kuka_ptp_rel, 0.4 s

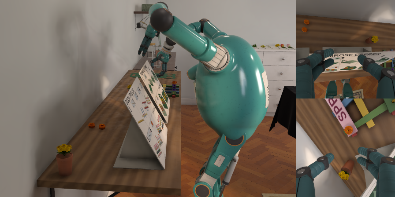R joints 110 83 -97 127 -105 64 89, 470 -247 174, 43 0 -90, -87 28 -42, 49, tips 0 -34 145, 12 33 147, -12 32 147. L joints 129 79 -78 126 -75 82 -1, 405 154 363, 43 -10 -90, 18 -96 19, 49, tips 0 34 145, 12 -32 146, -12 -33 146. Torso joints 469. Base. Camera -212 1763 582, 33 -91 -27, -94 -34 1

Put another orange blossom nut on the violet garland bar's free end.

R: GRIP(49.4)
L: PTP_REL {A1 2.53, A2 3.36, A3 -2.69, A4 -6.68, A5 -0.47, A6 2.89, A7 17.96}
L: GRIP(49.9)
